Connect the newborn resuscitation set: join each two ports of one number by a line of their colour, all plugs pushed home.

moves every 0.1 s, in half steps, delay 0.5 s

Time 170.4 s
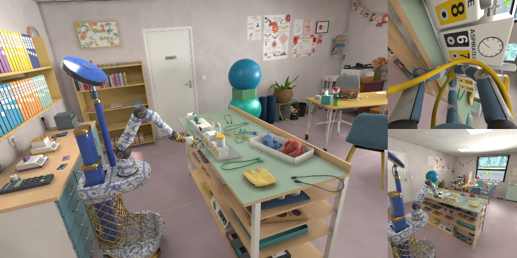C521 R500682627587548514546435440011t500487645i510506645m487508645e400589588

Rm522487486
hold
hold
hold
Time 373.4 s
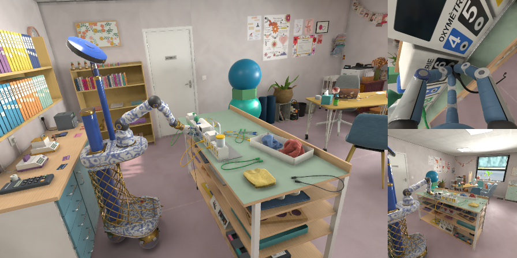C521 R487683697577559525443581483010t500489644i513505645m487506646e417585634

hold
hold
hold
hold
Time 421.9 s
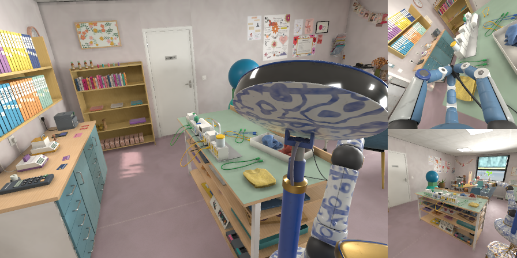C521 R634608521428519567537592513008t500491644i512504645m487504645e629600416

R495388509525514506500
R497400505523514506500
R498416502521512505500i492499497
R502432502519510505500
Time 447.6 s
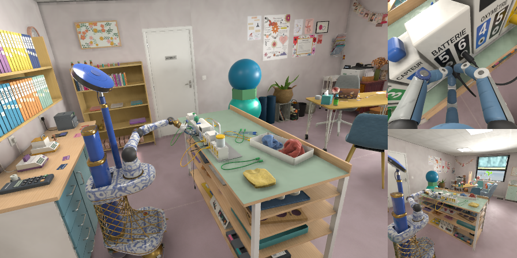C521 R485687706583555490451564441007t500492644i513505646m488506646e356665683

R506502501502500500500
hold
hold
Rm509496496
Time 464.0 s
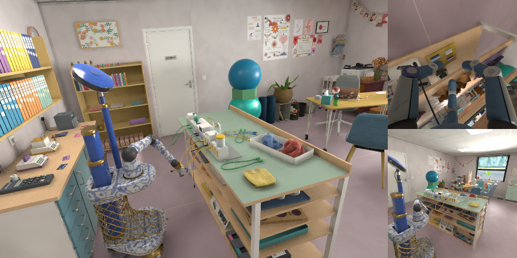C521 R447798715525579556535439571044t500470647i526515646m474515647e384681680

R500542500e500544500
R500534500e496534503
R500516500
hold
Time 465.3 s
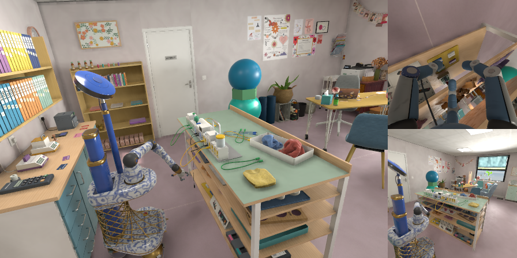C521 R447810715525579556535439571044t500470647i526515646m474515647e384694680

B508448500
B507453500
B506464500
B504478500
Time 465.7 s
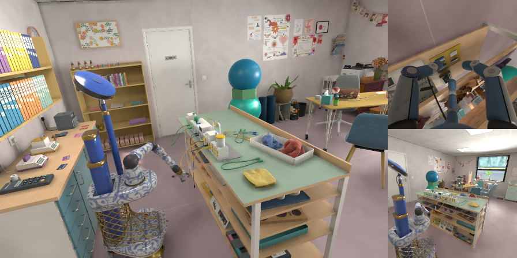C521 R450810708525579556535439571044t500470647i526515646m474515647e387694673

hold
hold
hold
hold
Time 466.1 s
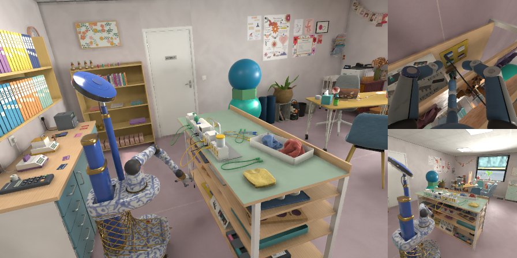C521 R459810687525579556535439571044t500470647i526515646m474515647e396694652

hold
R509514515496500503500
R517528532493498505500
R526538544489496508500
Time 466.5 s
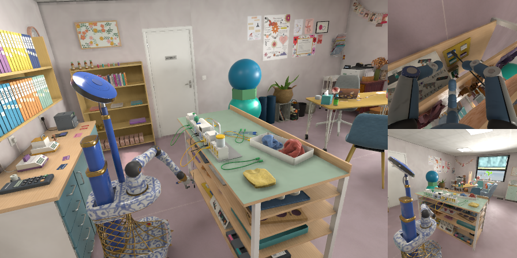C521 R461810682525579556535439571044t500470647i526515646m474515647e398694647

R528544548487496508500
R529544550489498506500
R528542546491498506500e537570466
R520538535494498503500e519574468
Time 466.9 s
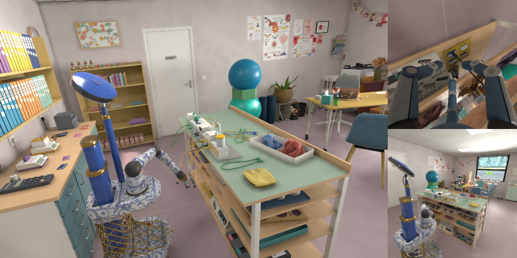C521 R462812684524580555536440572044t500470647i526515646m474515647e400695647

R510534523
R504520512
hold
R498502500
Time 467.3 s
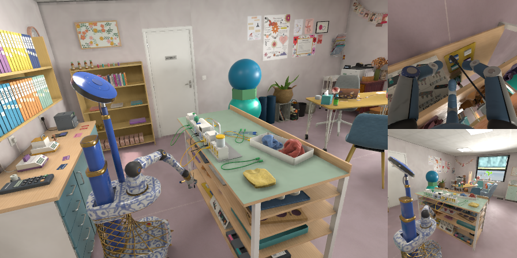C521 R468821694518585549537448577044t500470647i526515646m474515647e411703641

hold
hold
hold
R503516508502500498500t500506500i496497500m505497500
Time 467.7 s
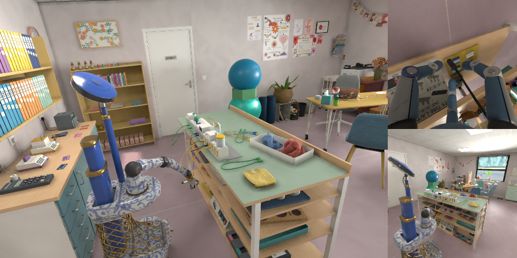C521 R472828699517587546537451579044t500470647i526515646m474515647e414716635

R505530515505500495500t500512500i491494500m510495500
R504524510t500512500i490494500m510494500
R501508504t500513500i490494500m511494500
Rt500506500i490494500m509494500
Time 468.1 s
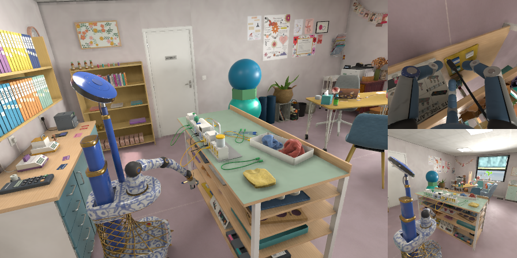C521 R471828699517587547537451579044t500470647i526515646m474515647e414716635

Rt500506500i495497500m505497500
Rt500501499i499499499m501499499
Rt500509495i489495493m511494493
Rt500515491i481490487m520489487
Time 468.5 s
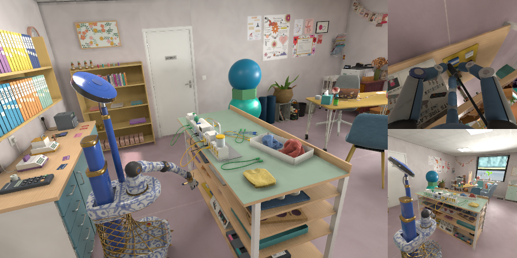C521 R473833701519586548536448577023t500482647i518510647m483510647e415724631

Rt500516491i479488486m522488485
Rt500518490i477487484m525487483
Rt500518489i475487482m526487481
Ri475487483
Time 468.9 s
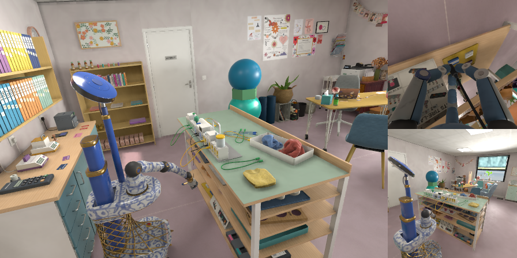C521 R473833701519585549536448577012t500487647i513507647m487507647e415725631

R500494500i475488483m525487482
R495472497t500517490
R485446494500500498500
R466420489494492491500
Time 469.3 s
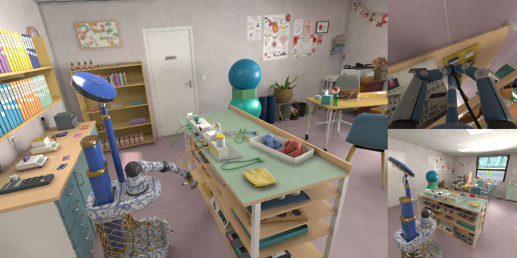C521 R473833701519585549536448577008t500490645i512506645m489506646e415725631

R451402486489482482500e436368565
R440394481486474474500e398382559
R438390480484470466500e372400547
R438388480482468464500
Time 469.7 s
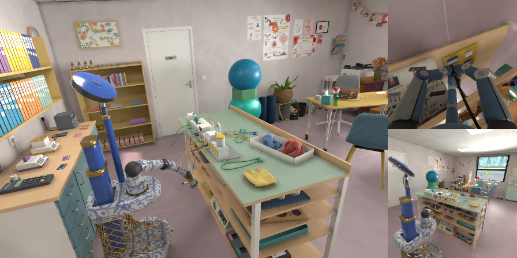C521 R472828701519585549536448577007t500490645i511506645m489506646e415720633

R438390480480468463500e362424513
R440390480482468462500e362436498
R440388481482468462500e370442485
R444388479478468463500i476489484m525488482e380434471
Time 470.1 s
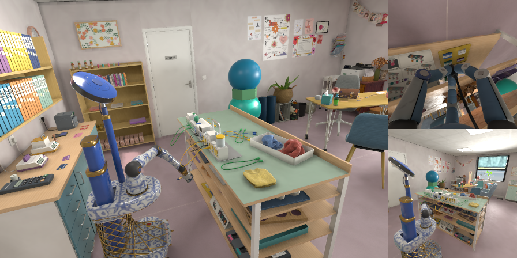C521 R462811699524585546519449584007t500490645i511506645m489506646e401693647

R447386476476468465500e392432461
R453384473476470465500e409426452
R461384470474470464500e426418445
R468384467472472464500e447406438
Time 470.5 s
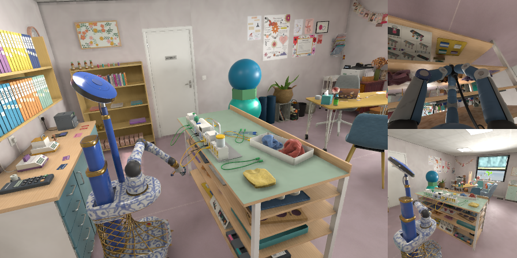C521 R447784693537583542480462591007t500490645i511506645m489506646e371676650

R478382463470472466500e484380428
R487382458468472467500e533354416
R494384454468472467500e586336397
R502382453467474469500e611350384
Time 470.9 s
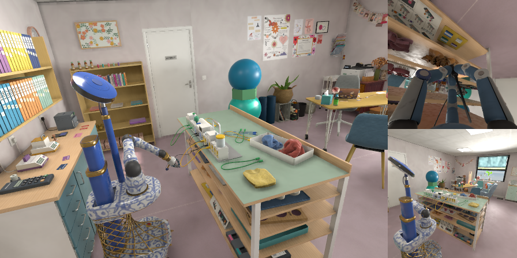C521 R437759687548579539451487586007t500491645i511506645m489506646e348662642

R511380454467474469500e598386382
R514384449465476469500
R520384450465476469500
R531386452463476470500i475490484m526489482
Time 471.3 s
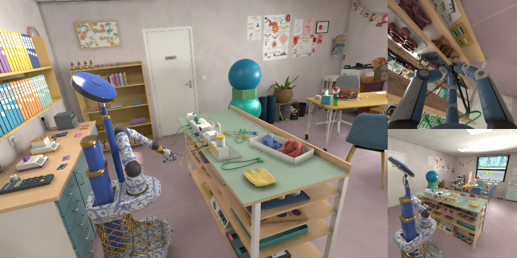C521 R432734679558574533433520572007t500491645i511506645m489506646e344636626

R542390459461478470500
R562400471459480470500
R583414486459480470500
R602440505457480473500
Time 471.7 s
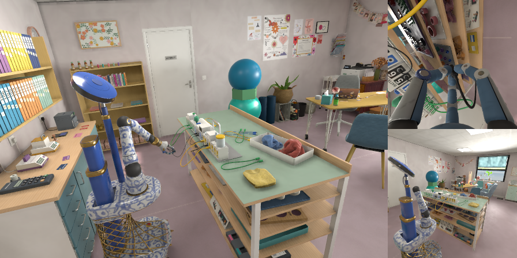C521 R434708669567568530428551548007t500491645i511506645m489506646e363611601

R615466522457482473500t500515491i476490485m525489483e486520577
R621486535457482475500e487534606
R618498537457484475500e504544609
R609512535462486478500e519550602
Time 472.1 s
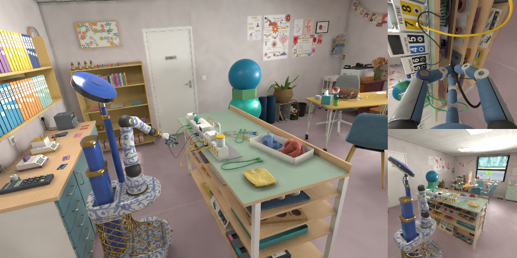C521 R445685662576560524435575516007t500491645i511507645m489506646e374604583

R594526531471488483500
R562538520484492488500
R530542509
R509526503500498498500
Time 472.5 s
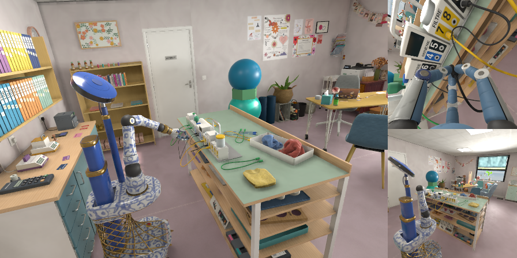C521 R470679667583553517450585481007t500491645i511507646m489507646e373607596

hold
hold
R500500500
hold
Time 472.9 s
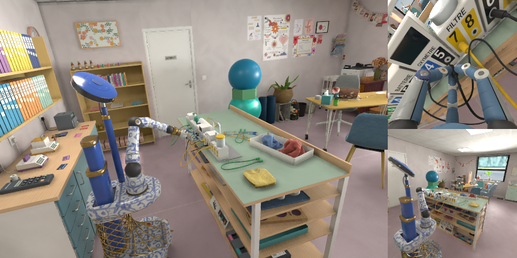C521 R487686672587547513460584462007t500491645i511507646m489507646e378618615

Ri475491484
hold
hold
hold
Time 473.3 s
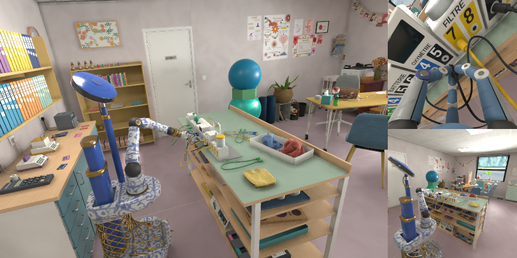C521 R488688672587547514461584462007t500491645i511507646m489507646e377620618

hold
hold
hold
hold
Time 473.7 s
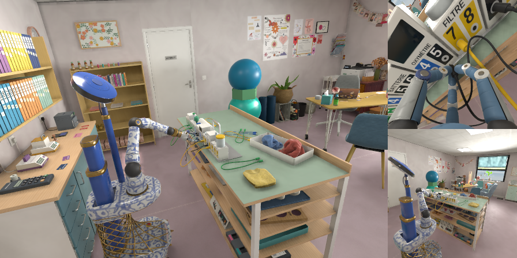C521 R488688672587547514461584462007t500491645i511507646m489507646e377620618

hold
Rm526490483
hold
hold
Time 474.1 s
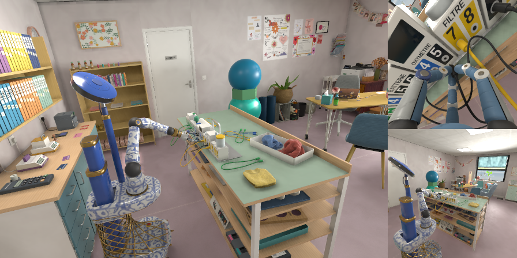C521 R488688672587547514461584462007t500491645i511507646m489507646e377620618

R513498504503496491500
R525498506508492485500
R521498507511494490500t500516490i477487484m523486483
R515498504514498500500
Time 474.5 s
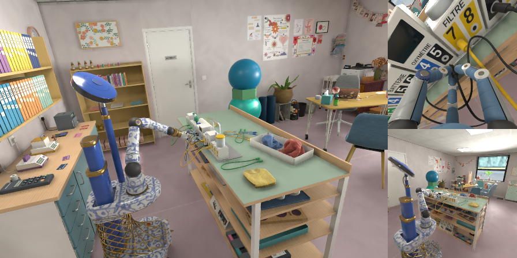C521 R488688672587547514461584462007t500491645i511507646m489507646e377620618

R512498500519500505500
R510498500526500508500
R510498498528500508500e520486485
R512500498530502509500e548464462
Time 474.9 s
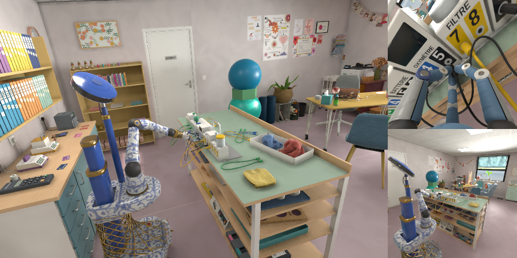C521 R492688673590541518467587464007t500491645i511507646m489507646e374623622

R514500498543502513500e574450435
R514500500554500518500e587452423
R514498500551498516500i476487483m524486482e574468435
R517498503534498511500
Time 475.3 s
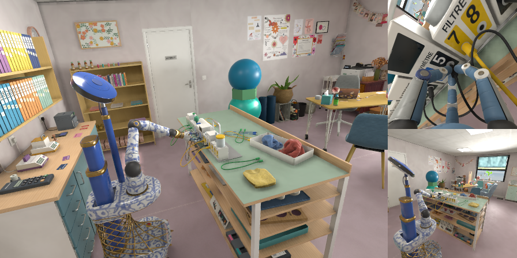C521 R494688673588541524464591478007t500491645i511506645m489506646e373626625

R515500506491500495500t500517490i475486482m525485482
R515500508453500483500
R512500510444500481500t500518489i474485481m526484481
R510500509453500483500m526484480
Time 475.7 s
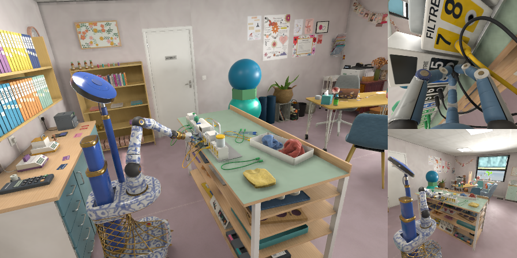C521 R494688673584540537455589508007t500492644i512506645m489507646e386617613

R510498509459500484500e436570578
R510498509461500484500e471544545
R510500509459502484500e512510510
R511502506465502487500
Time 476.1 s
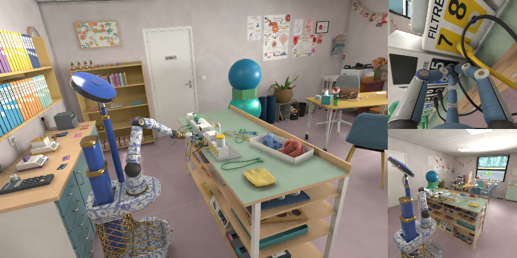C521 R495688674586541532458591496007t500492644i511507645m489507645e386618614

R512502502493500497500
R514502500521500507500t500516490m527486482
R514502500532500509500
R515508495532502511500e446586566
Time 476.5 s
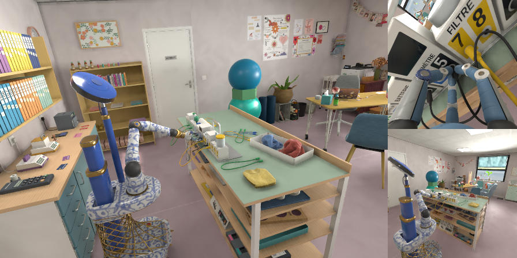C521 R496688674590539520468589467006t500493644i511508645m488506645e374629628

R514506498545502515500e444618578
R516502499564500518500t500518488m528486480e473600557
R516498499561498516500e501560532
R518500499546498511500t500519488i473485480m528484479
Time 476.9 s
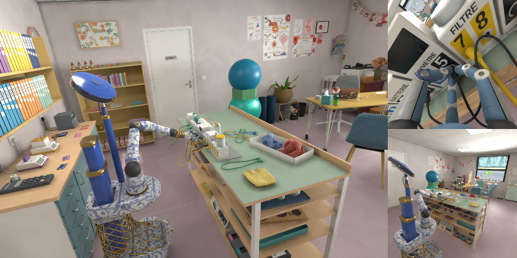C521 R496688674590539520468589468006t500493644i511508645m488506645e374629628

R516502501510500500500i472485479m528483478
R515502506467502487500t500519488i471484478m528482477
R513500508455502483500m529482477
R513500506465502485500
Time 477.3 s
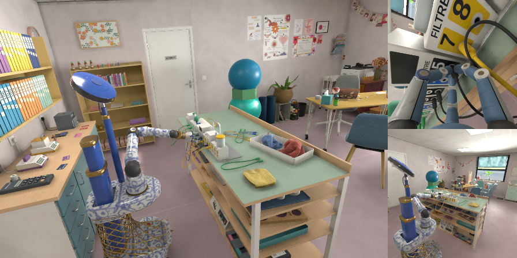C521 R497688673586539534457590503006t500492644i511506645m489507646e364646640

R513500506482500491500
R515500504493500497500
R515500504
hold
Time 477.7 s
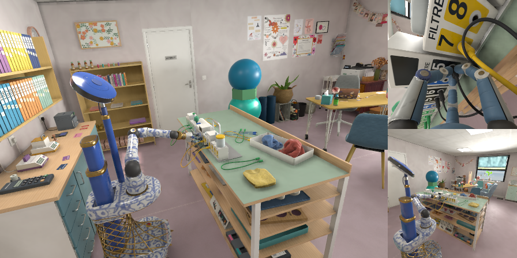C521 R497688673586539532459591500006t500493643i511507645m489507645e363649641

hold
hold
Rt500518489i473483479m529483478
hold
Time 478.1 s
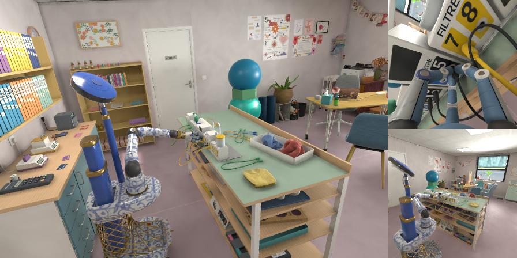C521 R497688673588539528463592489006t500493643i511507645m488506645e363647640

hold
hold
Rt500517489i473483480m528484479
hold
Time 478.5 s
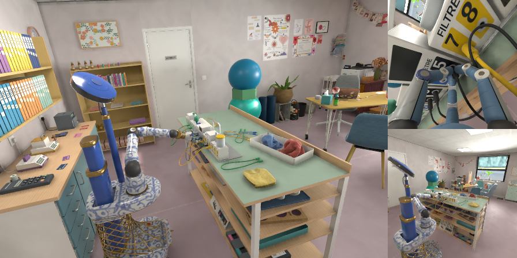C521 R497688673588539528463592489006t500493643i511507645m489507645e363647640

Ri474484481
hold
R515502506495500497500
R513504506477498494500t500516490m527484480
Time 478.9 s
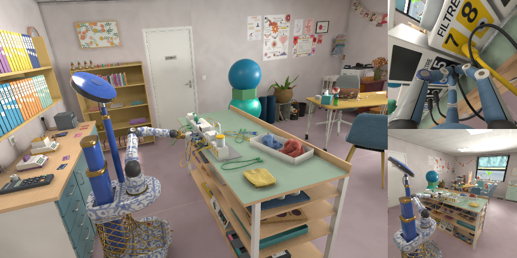C521 R497688673588539528463592489006t500494644i511508645m488507646e363647640

R517506507458496489500e555412452
R518502509453496487500e582392430
R516498512462494490500
R515500508482498499500t500517489i475481480m529486479
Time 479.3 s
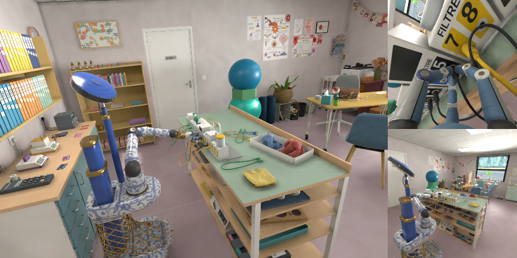C521 R497688673588539528463592489006t500494643i511508645m488507646e363647640

R519502503520500511500
R522508496550502518500e457572560
R515510495562502518500t500513492i477480481m528492481e434632594
R505508507562500510500i481485485m524498486e452630577
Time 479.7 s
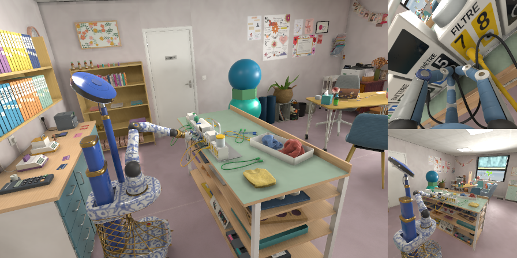C521 R497688674590539520470588462006t500494643i509510645m487504645e371632631

R504504510527500502500t500511493i482486485m524498486e485560531
R504502512485500496500t500511494i483487486m523498487
R502504512479500495500t500490506i507501504m500511505
Rt500496503i500496500m506508501
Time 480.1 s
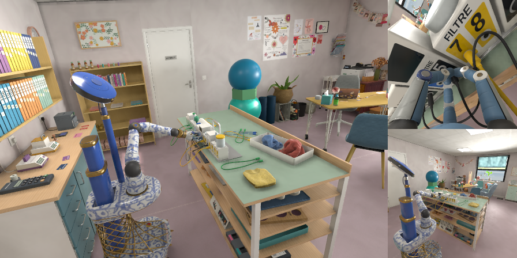C521 R499688672587542527463590479000t500497641i505507643m490494642e371633632

Rt500492504i507500503m501511504
Rt500500501i496497498m509506498
Rt500505498i488493494m516502494
Rt500508496i485492492m518500492
